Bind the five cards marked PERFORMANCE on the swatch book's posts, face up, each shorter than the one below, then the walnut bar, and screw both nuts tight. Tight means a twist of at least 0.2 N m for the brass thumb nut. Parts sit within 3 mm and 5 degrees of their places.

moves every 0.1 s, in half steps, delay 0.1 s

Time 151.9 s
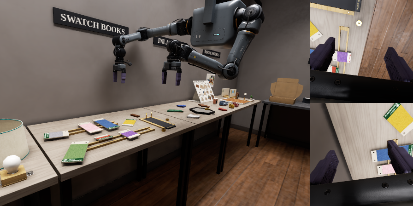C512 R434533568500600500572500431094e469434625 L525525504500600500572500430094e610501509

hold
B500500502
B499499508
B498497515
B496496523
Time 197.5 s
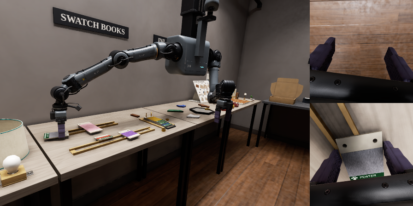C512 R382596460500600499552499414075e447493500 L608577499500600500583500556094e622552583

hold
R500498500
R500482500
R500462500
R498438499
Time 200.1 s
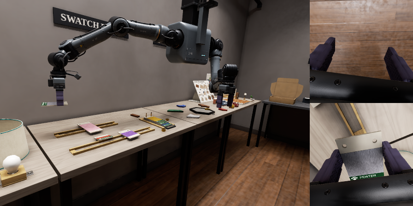C512 R382554460500600499552499414075e447449496 L608553499500600500583500556094e622530583

R500470500e499470502 L500472500e498460504
R499486502e499484502 L500486500e500476504
R499498502
hold
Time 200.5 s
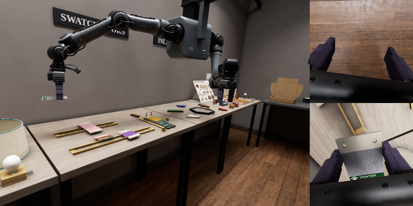C512 R382547460500600499551500414075e447442496 L608546499500600500583500556094e622522583

hold
hold
R504500502500502500500
R517504512500516500500
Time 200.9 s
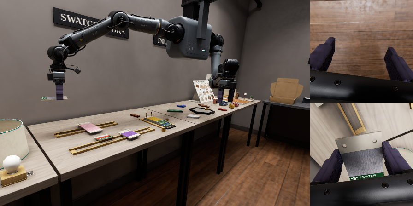C512 R382548460500600499551499414075e447442496 L608547499500600500583500556094e622522583

R532508526500536500500
R555514543501560498500
R576518559501582498500
R589522569503594499500
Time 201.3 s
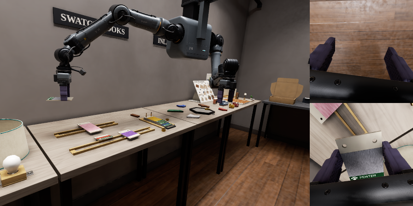C512 R390550465500600499526499404075e449433494 L608546499500600500583500556094e622522583

R594524574501600498500
R594524574501602498500
R595524576501602498500e496462523
R596524574501600498500
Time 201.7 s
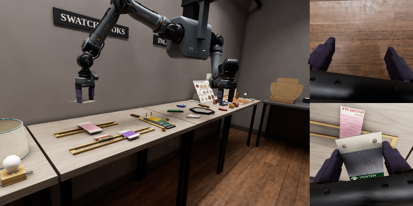C512 R412555483500600499445499417075e450418497 L608546499500600500583500556094e622522583

R594526574500600500500
R594526574502602501500
R594524574503602499500
R594524574501602498500
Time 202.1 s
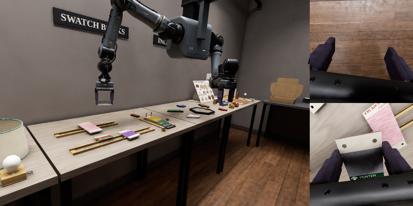C512 R431560497499600500404499470075e449417500 L608546499500600500583500556094e622522583

R594524574500602500500
R594524574500602500500
R594524574501602498500
R594524574500602500500
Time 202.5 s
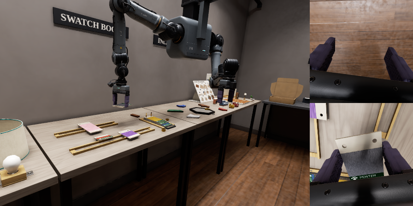C512 R455566515500600500417500555075e446424501 L608546499500600500583500556094e622522583

R595526572500602500500
R594526574500602500500
R594524574502602501500
R594524574502602501500
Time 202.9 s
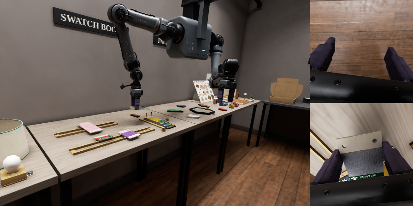C512 R476572531500600500480500598075e445441499 L608546499500600500583500556094e622522583

R594524574500600500500
R586522568500592500500
R574520560500582500500e527608504
R553516542500558500500
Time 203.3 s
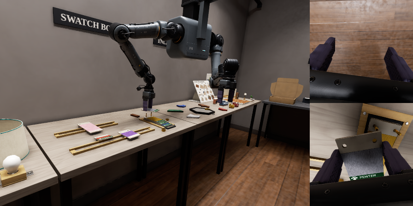C512 R496577547500600501551499586075e450466498 L609546499500600500583500556094e622522583

R531514523500534500500
R511516509500516500500
R504518502
hold
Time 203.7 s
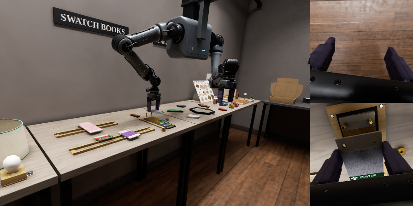C512 R502581551500600501570500572075e453474499 L608546499500600500583500556094e622522583

hold
R498500499
hold
R497502501
R490504508
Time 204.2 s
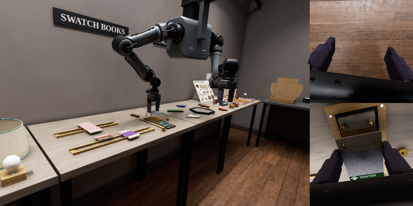C512 R502582551500600501569499572075e453474499 L608546499500600500583500556094e622522583

R482506516
R480506520
R481506518
R489506510
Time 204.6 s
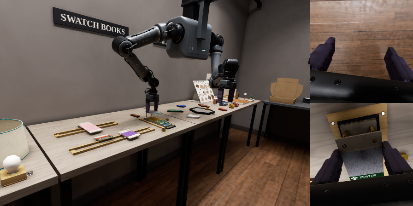C512 R498583554500600501569499572075e452475501 L608546499500600500583500556094e622522583

R496506505
R500508500
R501510498
R500512500
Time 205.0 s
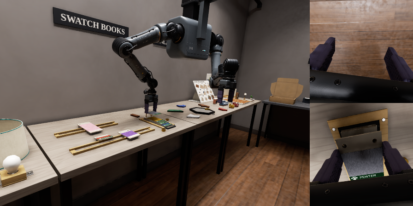C512 R497585555500600501569499572075e453477501 L608546499500600500583500556094e622522583

R500514500
R500520500
R500524500
R500524500
